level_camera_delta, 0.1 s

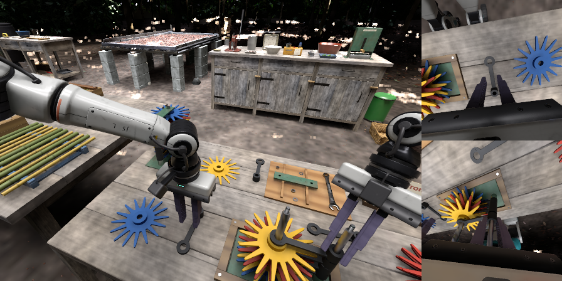R 249 396 202, -38 87 -32, 64 0 -77, 25. L -57 466 321, 0 100 0, -93 0 36, 30. Base. Camera 530, 0 55 83, 100 0 0

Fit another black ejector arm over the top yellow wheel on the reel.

R500503500500500500491 L500500500 B500500500
